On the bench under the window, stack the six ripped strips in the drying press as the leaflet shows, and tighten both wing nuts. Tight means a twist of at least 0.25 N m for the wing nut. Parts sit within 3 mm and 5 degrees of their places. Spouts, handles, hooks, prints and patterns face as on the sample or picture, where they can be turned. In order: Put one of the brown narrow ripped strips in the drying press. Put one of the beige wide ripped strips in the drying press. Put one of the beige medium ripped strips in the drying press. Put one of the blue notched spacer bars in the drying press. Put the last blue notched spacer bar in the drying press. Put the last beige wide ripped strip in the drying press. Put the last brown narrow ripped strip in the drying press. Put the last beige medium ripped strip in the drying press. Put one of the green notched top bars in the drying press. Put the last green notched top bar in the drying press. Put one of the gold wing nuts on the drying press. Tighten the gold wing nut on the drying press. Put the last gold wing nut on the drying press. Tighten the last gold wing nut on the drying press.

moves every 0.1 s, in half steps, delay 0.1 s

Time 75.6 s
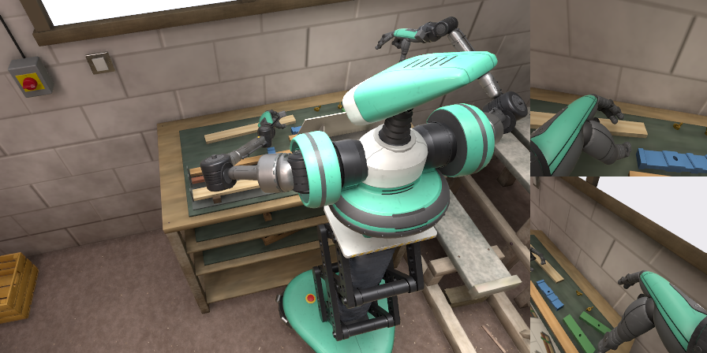C549 R606696563470595509443475578096t515488623i524605624m506606625r490540566l479539560e676697480 L503762553556565552553520418041t515481624i524425626m507425625r490460566l478461559e452708435

L567510530479522522500
L569510524477520521500
L575508516476518522500e549430589
L580506510475516524500e558428586
L576504504476514522500e561436573
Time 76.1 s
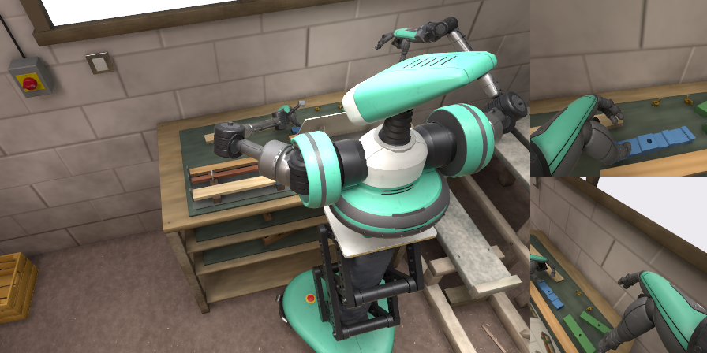C549 R606696563470595509443475578096t515488623i524605624m506606625r490540566l479539560e676697480 L521766558549582528534511407041t515481624i524425626m507425625r490460566l478461559e461695456

L566504502478512519500e560452560
L548502499485508514500e547466540
L531500498491504508500e531476523
L514500498496502505500e516490512
hold
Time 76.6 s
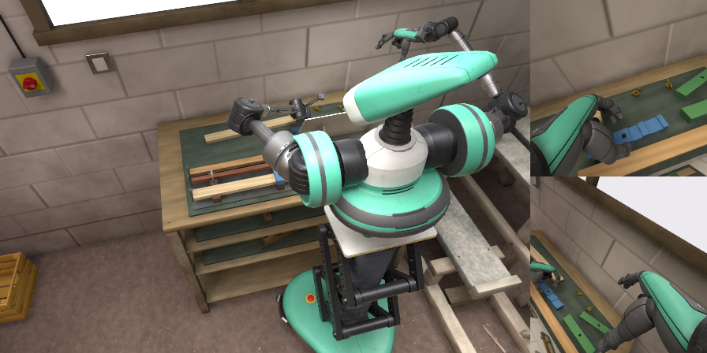C549 R606696563470595509443475578096t515488623i524605624m506606625r490540566l479539560e676697480 L533767558540591513526502403041t515481624i524425626m507425625r490460566l478461559e473684469

hold
hold
hold
L500506503
L501514506
L502522507500502497500
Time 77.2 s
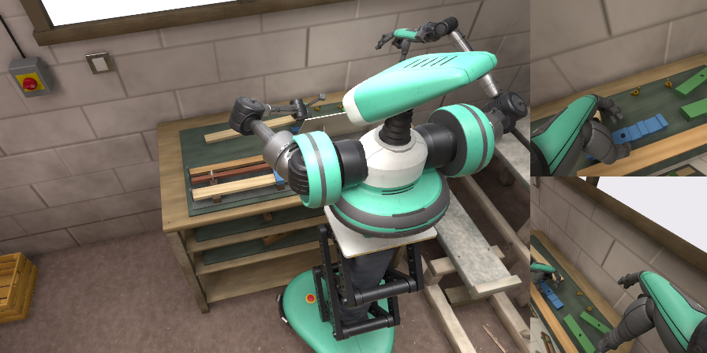C549 R606696563470595509443475578096t515488623i524605624m506606625r490540566l479539560e676697480 L534768558539591512526502403041t515481624i524425626m507425625r490460566l478461559e474684470

L501526506
L500528503
L499524502
L501520498
L498514499
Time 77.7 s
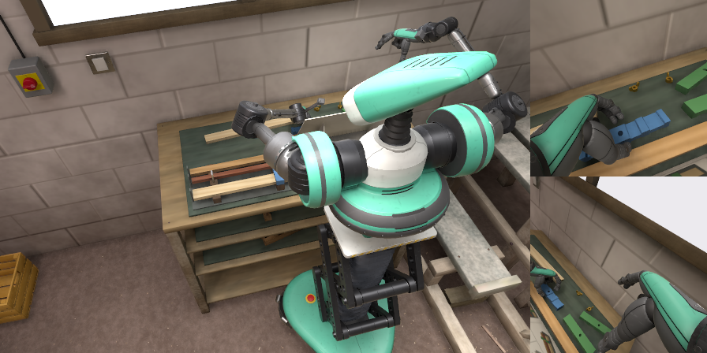C549 R606696563470595509443475578096t515488623i524605624m506606625r490540566l479539560e676697480 L534774559541591512525501403041t515481624i524425626m507425625r490460566l478461559e476689470

hold
L500502500
hold
Lt500497500i500504500m500503500
Lt500491500i500510500m500509500
Lt500488500i500513500m500512500
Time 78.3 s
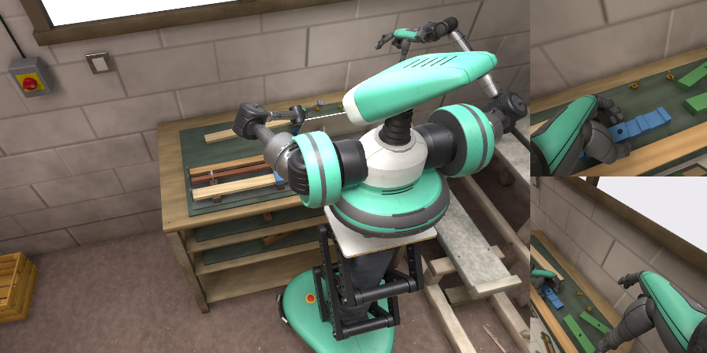C549 R606696563470595509443475578096t515488623i524605624m506606625r490540566l479539560e676697480 L534776559541591512525501403038t515480624i524427626m507426625r490460566l478461559e476690470

Lt500497499i500503499m500502499
Lt501487497i499506498m499505498r500500498l501500499
Lt502475491i498511496m499510495r500500497l501500497
Lt503467488i498517495m499515494
Lt503469488r500500497
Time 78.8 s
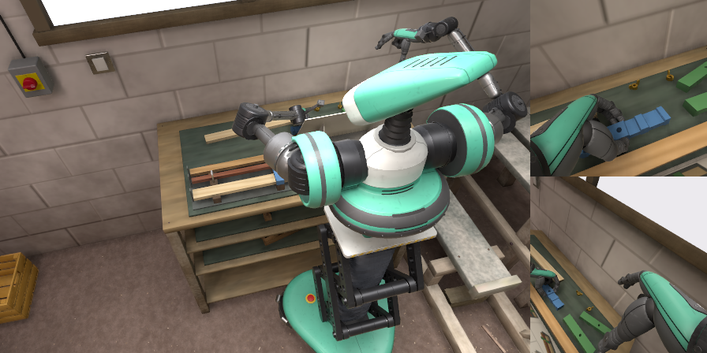C549 R606696563470595509443475578096t515488623i524605624m506606625r490540566l479539560e676697480 L534776559541591512525501403024t515472624i524433625m506433625r490460564l479461557e476690470

Li498518494m499516494r500500497l501499498
Ll501499498
Lt504469488r500500497l500499498
Lm500515494r500500497l500500498
L498496499
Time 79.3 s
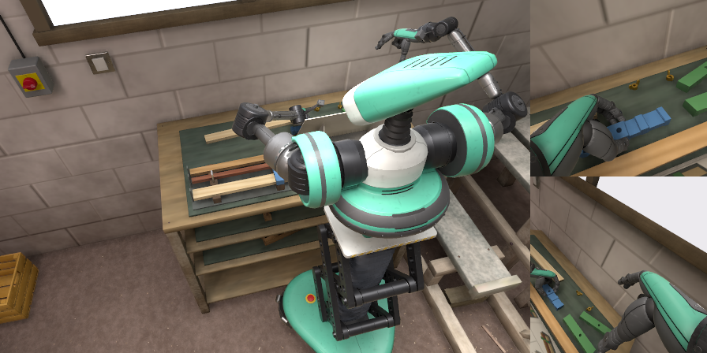C549 R606696563470595509443475578096t515488623i524605624m506606625r490540566l479539560e676697480 L534776559541591512525501403023t515472624i524434625m505434625r490460560l479460554e476690470

L497492498r500499497l500499498
L495484496
L489474494
L480464487500496500500e477472488
L467460478500490500500r499499499l500499499e465472479
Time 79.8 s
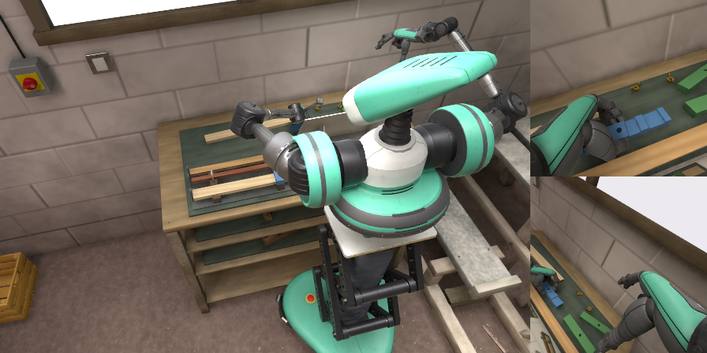C549 R606696563470595509443475578096t515488623i524605624m506606625r490540566l479539560e676697480 L532772558541591512525501403023t515472624i524434625m506434625r490459557l479459552e475688470

L453458465500482500500e450474463
L439462452498474499500e440482450
L429462442498468499500t505468487r500498499e435484440
L420466436498464499500e436486432
L417466434500464497500e439484427
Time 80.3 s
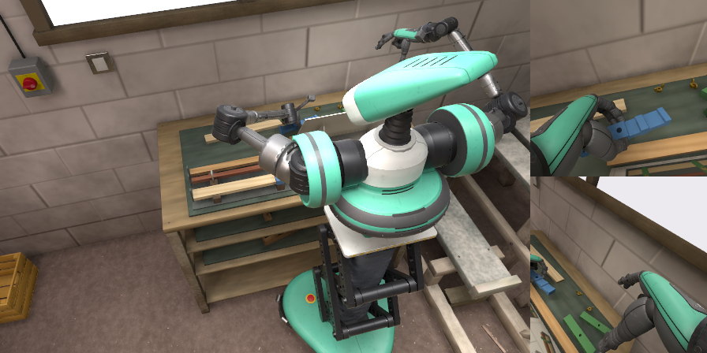C549 R606696563470595509443475578096t515488623i524605624m506606625r490540566l479539560e676697480 L518762548538590520545501410023t515472624i524434625m506434625r490457556l478458551e462683459

L418468432500462497500
L418472432498462499500
L417474431498462499500
L417478431498462499500e464494424
L417482431497462500500e470496426
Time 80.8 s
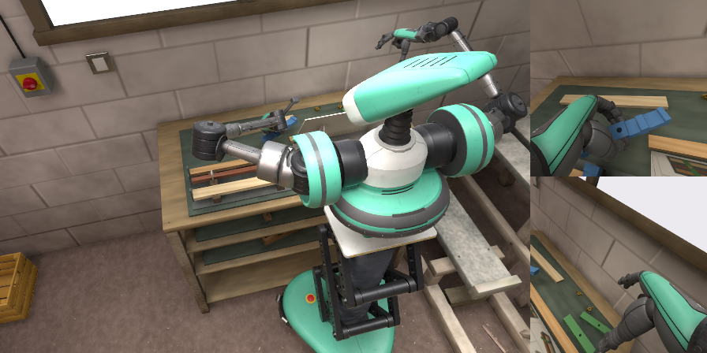C549 R606696563470595509443475578096t515488623i524605624m506606625r490540566l479539560e676697480 L497755531531590531571500430023t515472624i524434625m506434625r490457556l478458551e449681440

L417484431497462500500e476496428
L415486430497460500500
L417484431498460499500
L417484431497462500500
L416486428497462500500
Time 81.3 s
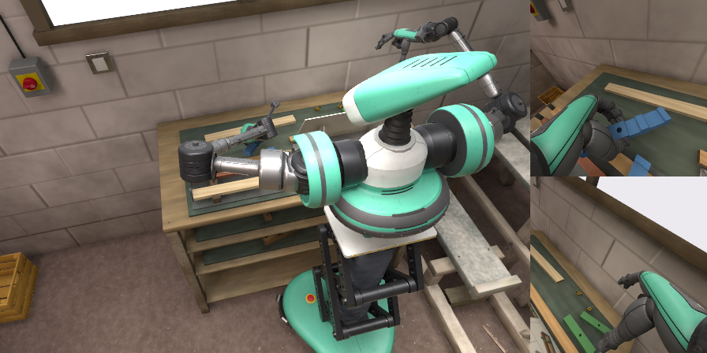C549 R606696563470595509443475578096t515488623i524605624m506606625r490540566l479539560e676697480 L475750514520590539591499458023t515472624i524434625m506434625r490457556l478458551e442680421

L418488429499462502500
L419492428500460500500
L421496429499460502500
L422498427499462502500
L422500427499462502500
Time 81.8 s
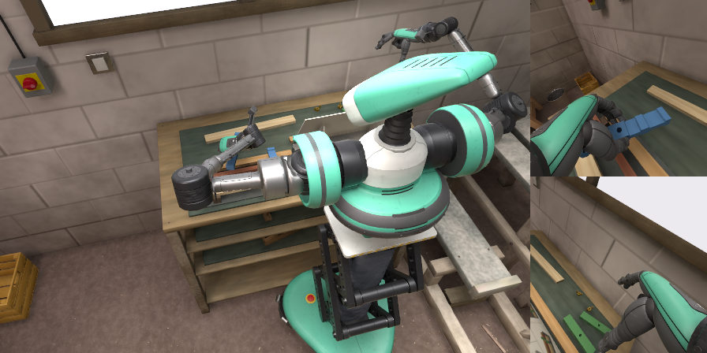C549 R606696563470595509443475578096t515488623i524605624m506606625r490540566l479539560e676697480 L454748496505590543600499490023t515472624i524434625m506434625r490457556l478458551e442683400

L428498429500464500500
L435498437500468500500e517510443
L450498450500474500500e514510458
L464498468499482502500e508506476
L480500483499490502500e504502488
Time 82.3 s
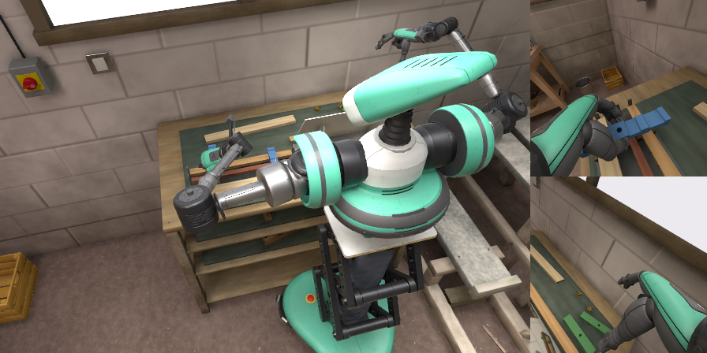C549 R606696563470595509443475578096t515488623i524605624m506606625r490540566l479539560e676697480 L438748481493590543598499517023t515472624i524434625m506434625r490457556l478458551e445685385

hold
hold
hold
L498502499500498500500
L497504500500496500500
L496508502500496500500
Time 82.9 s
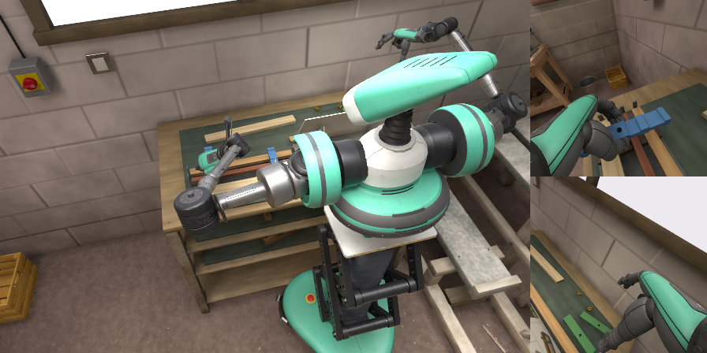C549 R606696563470595509443475578096t515488623i524605624m506606625r490540566l479539560e676697480 L436748479491590542598500521023t515472624i524434625m506434625r490457556l478458551e446685384

L499512502502496501500
L500512500
L501512498
hold
hold
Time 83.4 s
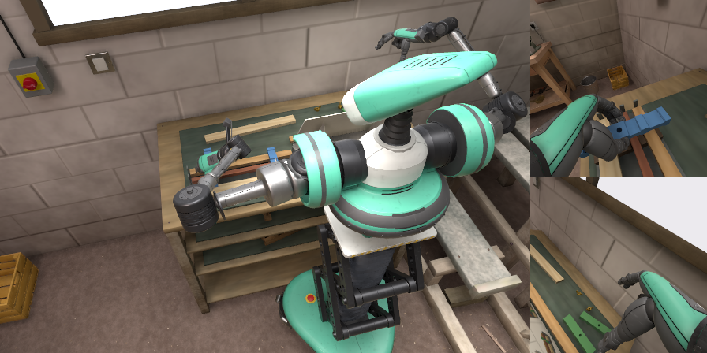C549 R606696563470595509443475578096t515488623i524605624m506606625r490540566l479539560e676697480 L435751480490590543597500523023t515472624i524434625m506434625r490457556l478458551e445685385

hold
L500514500
L500530500
L500540500
L500540500
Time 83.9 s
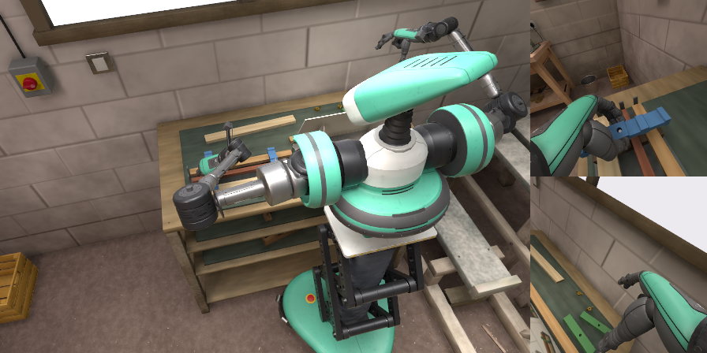C549 R606696563470595509443475578096t515488623i524605624m506606625r490540566l479539560e676697480 L435755480490590543597500523023t515472624i524434625m506434625r490457556l478458551e445685387

L500540500
L498536499
L498526499
L501516498
L501508498
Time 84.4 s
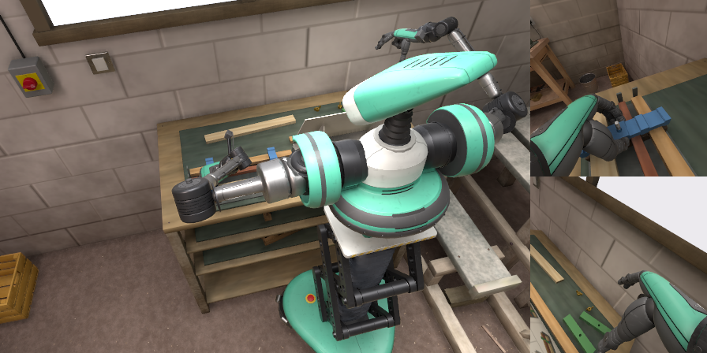C549 R606696563470595509443475578096t515488623i524605624m506606625r490540566l479539560e676697480 L435764480490590543597500523023t515472624i524434625m506434625r490457556l478458551e443685391

L502504497
L500502500
L499502504
L499502502
L501502498
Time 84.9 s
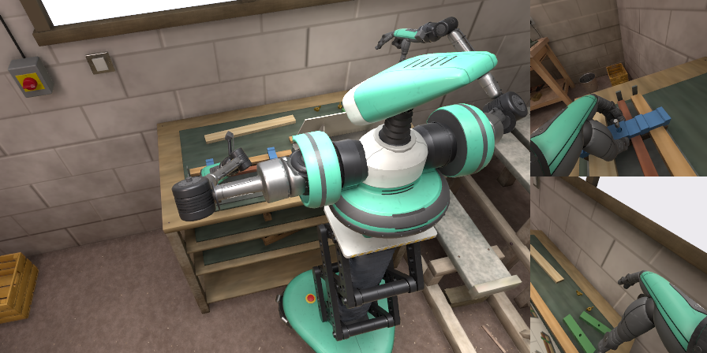C549 R606696563470595509443475578096t515488623i524605624m506606625r490540566l479539560e676697480 L435765480490590543597500523023t515472624i524434625m506434625r490457556l478458551e443685393

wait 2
L500502500t502483495i498509498m500507498
Lt499500500i500501500m500501500
Lt500501500i500499500m500499500
Lt500501500i500498500m500498500
L500502500t500501500i500498500m500498500
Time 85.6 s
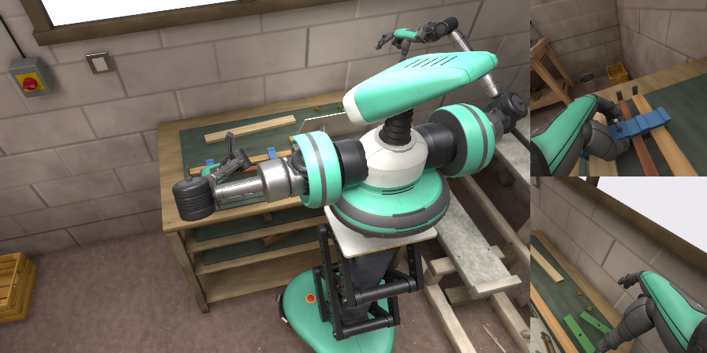C549 R606696563470595509443475578096t515488623i524605624m506606625r490540566l479539560e676697480 L435765480490590543597500523026t515474624i525433626m507433625r490457556l478458551e443685393

Lt500502500i500497500m500497500
Lt500506500i500495500m500495500r500502504l501502502
Lt500505500l500501503
Li499498500m500498500r500502507l501502506
Lt500501500r500500504l500501503
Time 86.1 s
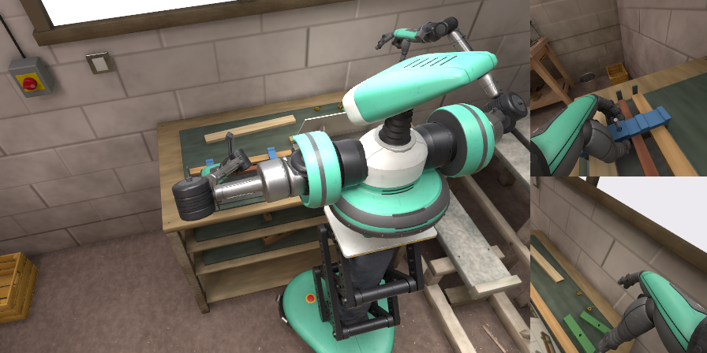C549 R606696563470595509443475578096t515488623i524605624m506606625r490540566l479539560e676697480 L435766480490590543597500523037t515479624i524427625m507427625r490458558l478459553e443685393

Lr500500503l501502504
Lr500500502l500501503
Lr500500502
Lr500500502l500500502
Lr500500502
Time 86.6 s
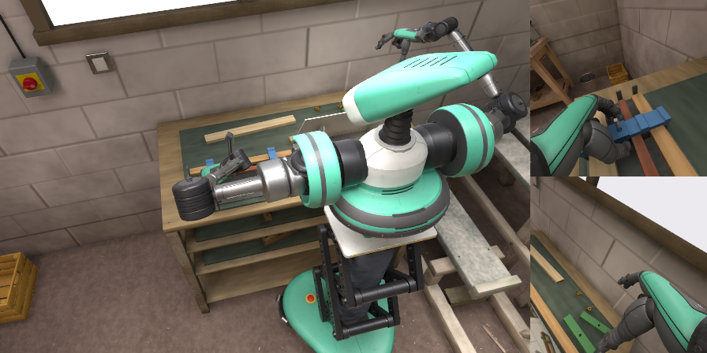C549 R606696563470595509443475578096t515488623i524605624m506606625r490540566l479539560e676697480 L435766480490590543597500523038t515480624i524427625m507427625r490459565l478461559e443685393

hold
L500494500r500501501
L500488500
L500478500
L500470503498502499500
L503464510498508499500
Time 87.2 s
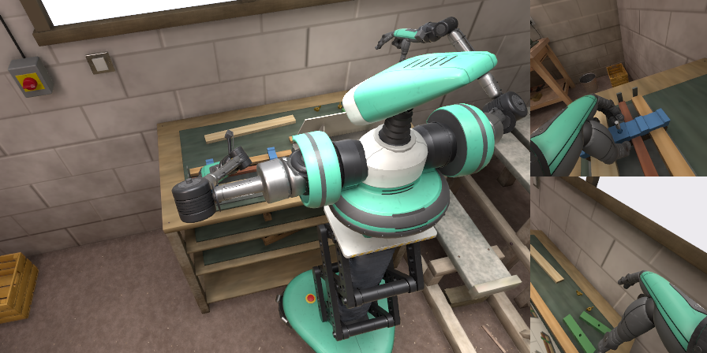C549 R606696563470595509443475578096t515488623i524605624m506606625r490540566l479539560e676697480 L435763480490590543597500523038t515480624i524427625m507427625r490460566l479461559e443685392

L507468518498516499500t500503500i500497500m500497500
L511474528497524500500t500508500i500491500m500491500
L513482537494530501500t500508500
L515488544493534500500
L515490546494536498500
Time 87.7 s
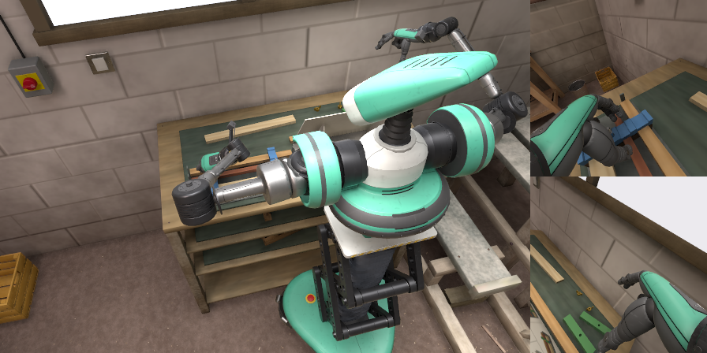C549 R606696563470595509443475578096t515488623i524605624m506606625r490540566l479539560e676697480 L438756486498591540600500505053t515487624i524419626m507419625r490460566l479461559e444684390

L517490548494538498500
L517490548494538501500
L521492553494538501500
L521496558494538501500
L524500568496538499500
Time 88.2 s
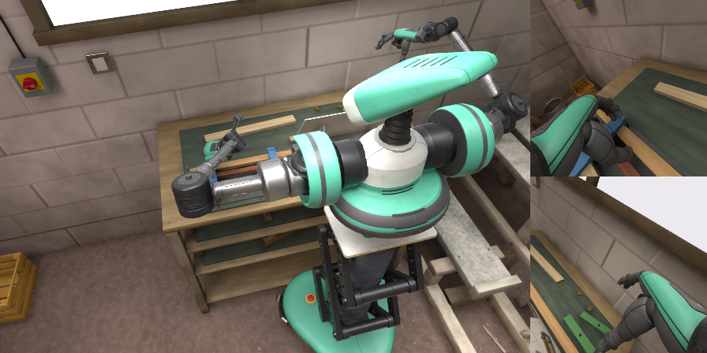C549 R606696563470595509443475578096t515488623i524605624m506606625r490540566l479539560e676697480 L443754498510594533596499472055t515488624i524418625m507418625r490460566l479461559e443683395

L527504575497538500500
L529508579496538502500
L530508580496538502500
L532506581496538502500
L531506583497536500500
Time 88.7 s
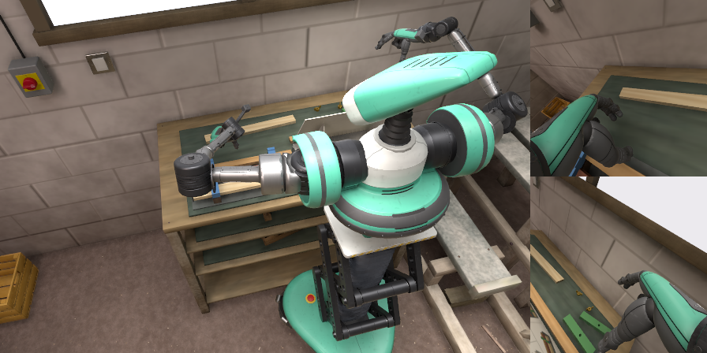C549 R606696563470595509443475578096t515488623i524605624m506606625r490540566l479539560e676697480 L451756517519595524581498442055t515488624i524418625m507418625r490460566l479461559e441682411

L531510583499536502500e512492581
L532514584499538502500
L534518585500538503500
L534524585502538501500
L536530586503538502500
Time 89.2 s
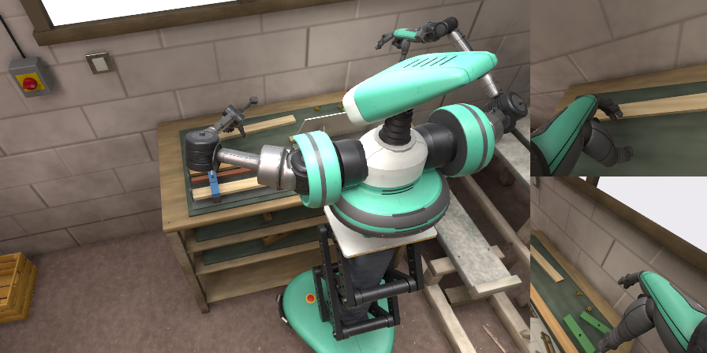C549 R606696563470595509443475578096t515488623i524605624m506606625r490540566l479539560e676697480 L459760538525596515558498419055t515488624i524418625m507418625r490460566l479461559e445681431

L536532586503536502500
L534532578504532501500
L529526569504528501500
L519518549504520501500e534526545
L512512531502514501500e526516529
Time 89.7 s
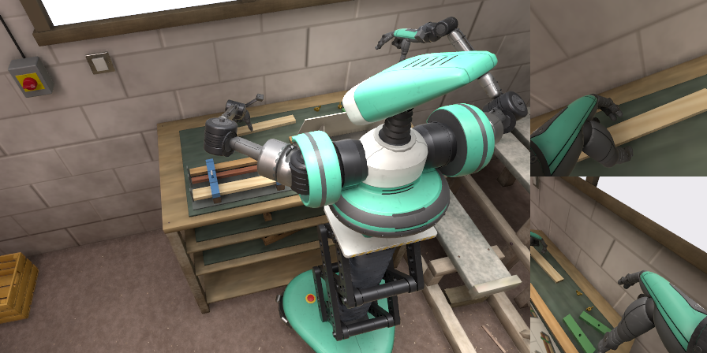C549 R606696563470595509443475578096t515488623i524605624m506606625r490540566l479539560e676697480 L468767558527596509532500405055t515488624i524418625m507418625r490460566l479461559e455687451

L505506514
hold
hold
hold
hold
L500508500
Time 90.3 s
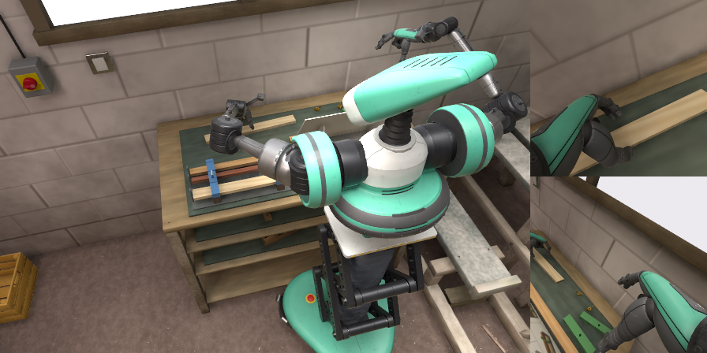C549 R606696563470595509443475578096t515488623i524605624m506606625r490540566l479539560e676697480 L469768561527596509528501404055t515488624i524418625m507418625r490460566l479461559e459689455

L500516500
L501524498
L501528498502500501500
L503528500
L500524500
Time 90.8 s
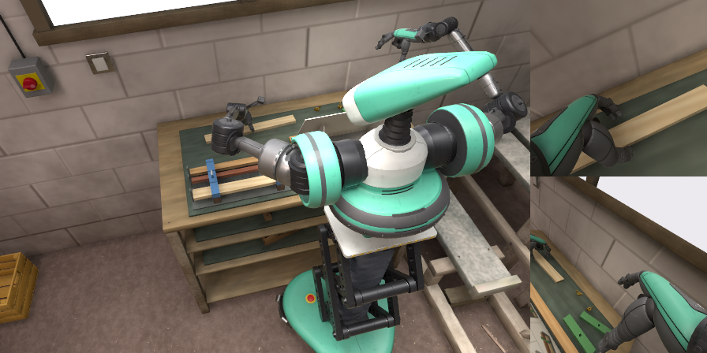C549 R606696563470595509443475578096t515488623i524605624m506606625r490540566l479539560e676697480 L469773560527596509528501404055t515488624i524418625m507418625r490460566l479461559e460692456

L500518500
L500514500
L500506500
hold
hold
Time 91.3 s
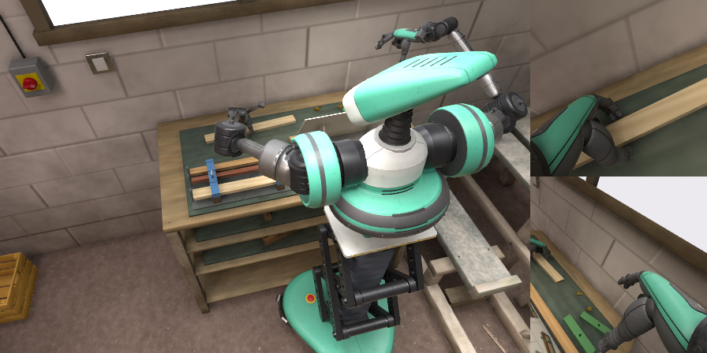C549 R606696563470595509443475578096t515488623i524605624m506606625r490540566l479539560e676697480 L469777561527596509528502404054t515488624i524418625m507418625r490460566l479461559e461695456

Lt500496500i500503500m500502500
Lt500490500i500508500m500508500
Lt500487500i500512500m500512500
Li500511500
Lt500501500i500501500m499503500
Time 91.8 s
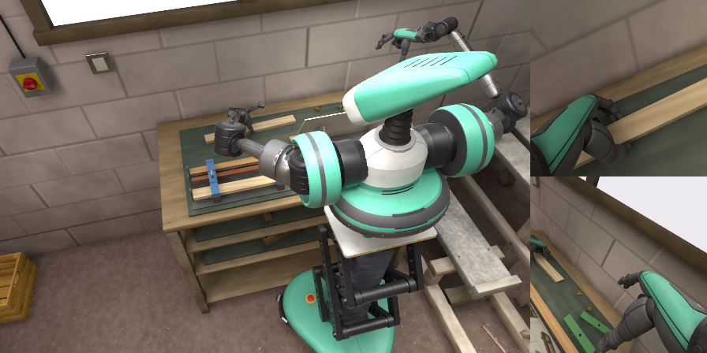C549 R606696563470595509443475578096t515488623i524605624m506606625r490540566l479539560e676697480 L469777561527596510528502404040t515480625i524425626m507424625r490460566l479461559e461694456

Lt501492498i499504499m499500499r500500499l500500499
Lt502482495i499508497m499504498r500500497l501500497
Lt502475493i499512497m499508497
Lt502478494i499513497r500500497
Lt502478495i498515497m499511498r500500497l501499497
hold
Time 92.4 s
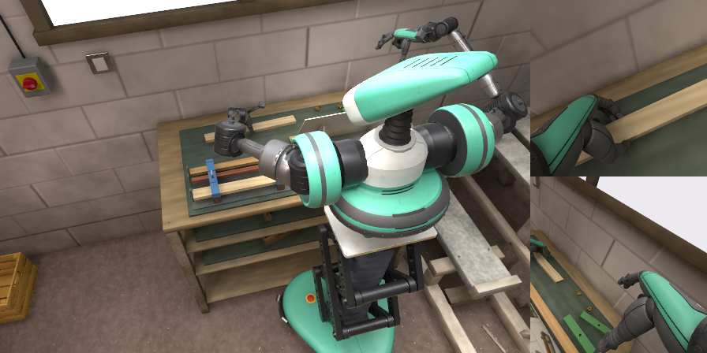C549 R606696563470595509443475578096t515488623i524605624m506606625r490540566l479539560e676697480 L469777561527596510528502404038t515477624i524425625m507424624r490460563l479461557e461695456

Lr500500497
Li499515497r500500497l500500498
hold
L498498499
L498494499t503478494r500499498l500499498
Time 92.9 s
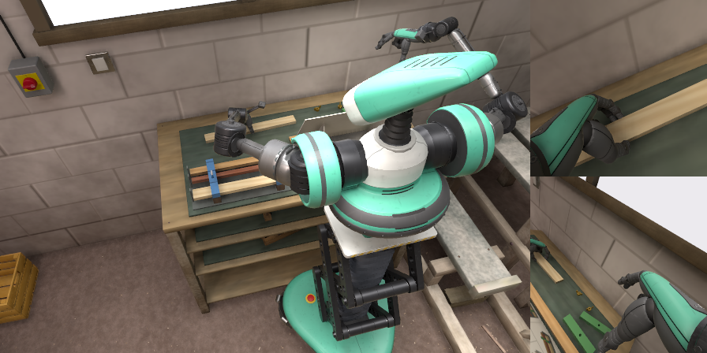C549 R606696563470595509443475578096t515488623i524605624m506606625r490540566l479539560e676697480 L469777561527596510528502404038t515478624i524426625m506425625r490460559l479460553e461694456

L500484497
L500468497t502481495i499513498m500508498
L498454489t502483496i499511498m500506498r499499499l500499499
L497444473e468458469
L496438452500498500500t502480495i498512497m500508498r499499499e457450451
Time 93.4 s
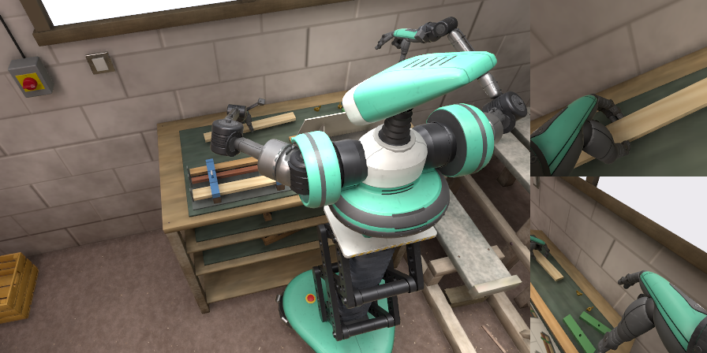C549 R606696563470595509443475578096t515488623i524605624m506606625r490540566l479539560e676697480 L469772560527596509528501404038t515478624i524426625m506425625r490459557l479459551e458691454

L494434431t502478494i498514497m500509498r500498499e450450430
L493436415498498499500t503477494e450452413
L490436406498498499500
L490438403
L491442401
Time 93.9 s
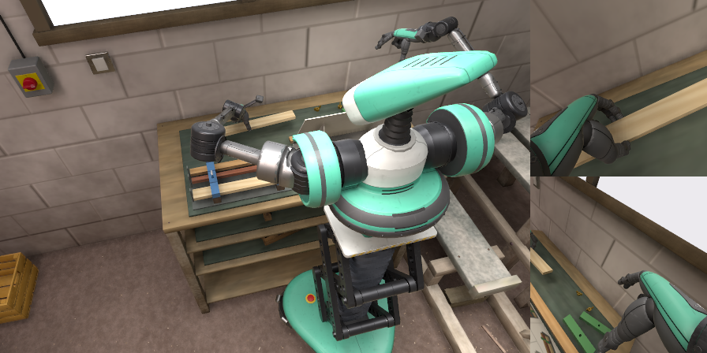C549 R606696563470595509443475578096t515488623i524605624m506606625r490540566l479539560e676696480 L467756543526596510530502405038t515478624i523426625m507425625r490457556l478458551e447679436

L491446398
L489450397
L489452394500504497500
L489454394
L489456394
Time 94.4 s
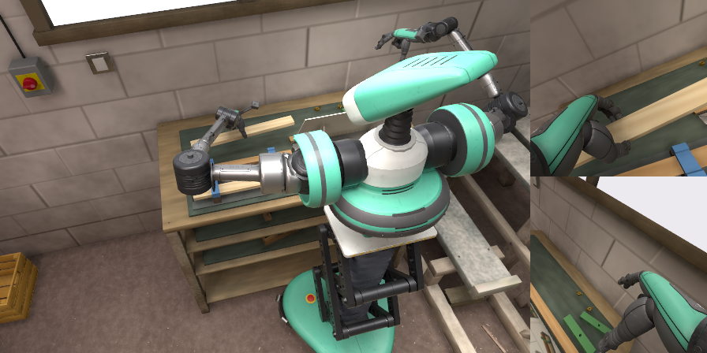C549 R606696563470595509443475578096t515488623i524605624m506606625r490540566l479539560e677697480 L464743517527596510530502405038t515478624i523426625m507425625r490457556l478458551e441680407

L489460397500504500500e527536383
L493474402e534538391
L501498408498506499500e539536404
L509528417497508500500
L518558426498508499500
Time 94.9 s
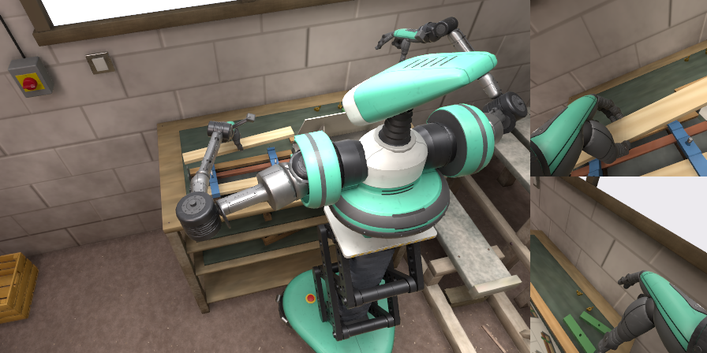C549 R606696563470595509443475578096t515488623i524605624m506606625r490540566l479539560e676697480 L462736492527596511528503404038t515478624i523426625m507425625r490457556l478458551e448688379

L522574437500508500500
L522574447500508500500e528508459
L517560460
L513540472498504499500
L508520483
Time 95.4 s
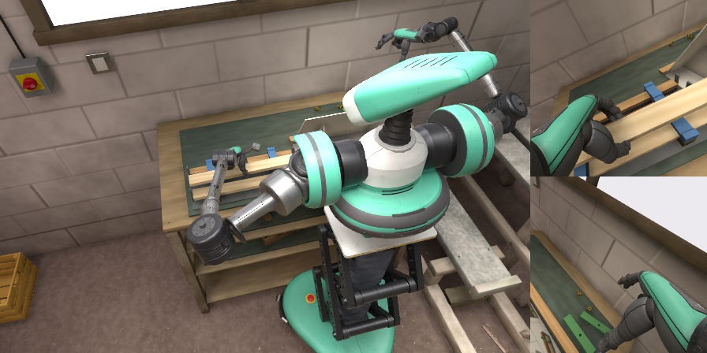C549 R606696563470595509443475578096t515488623i524605624m506606625r490540566l479539560e676697480 L467752477527596509522503402038t515478624i523426625m507425625r490457556l478458551e456691366

L502508494
L501502498
hold
hold
L496504499499500502500
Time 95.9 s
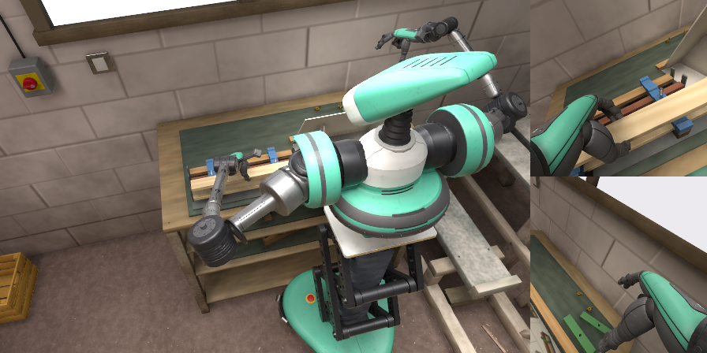C549 R606696563470595509443475578096t515488623i524605624m506606625r490540566l479539560e676697480 L468755475528596508521502402038t515478624i523426625m507425625r490457556l478458551e456690365

L494512498
L497514498498498503500
L500510500
L502508501498498503500
L502510501
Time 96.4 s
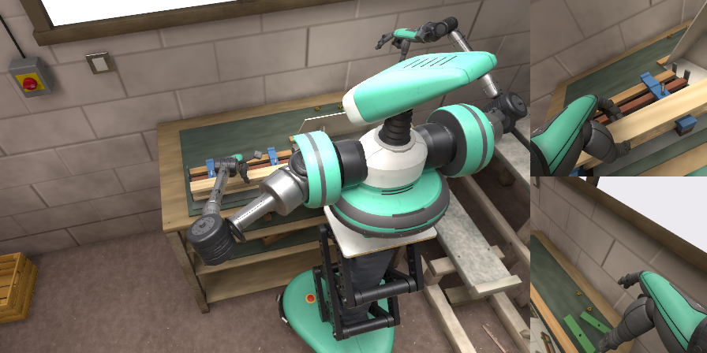C549 R606696563470595509443475578096t515488623i524605624m506606625r490540566l479539560e676697480 L467758474526596507521501402038t515478624i523426625m507425625r490457556l478458551e456690366

L500512500499498502500
L500512500
L499508502
L499504504
L500500500e497492500
